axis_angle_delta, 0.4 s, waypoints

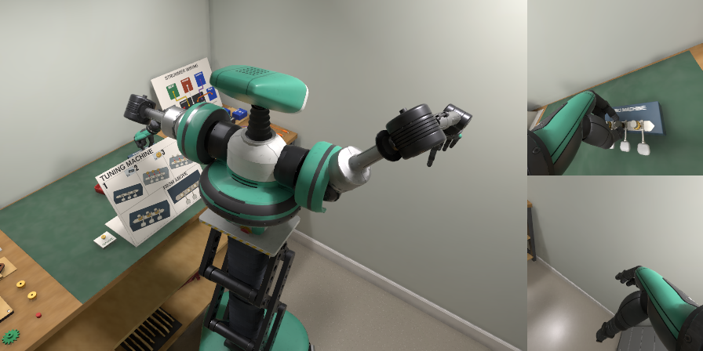R 391 -450 418, 0 0 -100, 100 0 0, 96, tips 15 -12 123, 21 106 124, 4 106 125, -13 107 122, -28 104 102. L 244 760 57, -1 0 -100, 34 -94 -1, 5, tips 15 -34 124, 16 -62 125, 7 -45 62, -10 -43 56, -22 -42 51. Base. Camera -763 -430 1092, 69 37 -62, 50 -86 5

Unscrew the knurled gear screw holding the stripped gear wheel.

right position: 0.0 0.0 0.0
left position: -0.2 0.0 0.1; rotation: -0.02 -0.01 -1.00 41.5; gripper: 0.7; thumb: 0.0 0.2 0.0; middle: 0.0 0.0 0.5; ring: 0.0 0.0 0.4; little: 0.1 0.1 0.4
base: 0.0 0.0 0.0
